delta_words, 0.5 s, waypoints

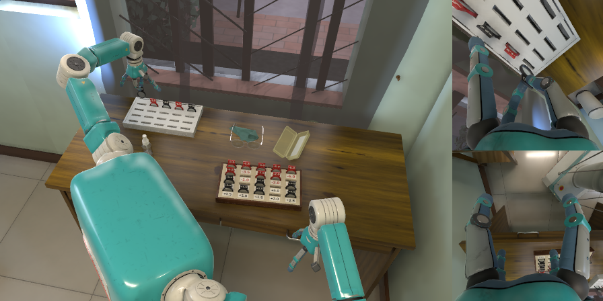R 239 1016 519, 0 100 0, -53 0 85, 126, tips 0 -73 123, 72 0 123, 0 72 123, -72 0 123. L -355 1074 1308, 0 100 -1, -20 -1 -98, 0, tips 0 5 123, 83 0 119, 0 -8 123, -80 0 119. Base. Camera 1197, 0 75 67, 100 0 0

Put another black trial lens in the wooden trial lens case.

R right 0 tipaway 0i500500500 L right 78 up 39 near 64 tipaway 0t500493496i503500498m500511494r504500502 B500500500
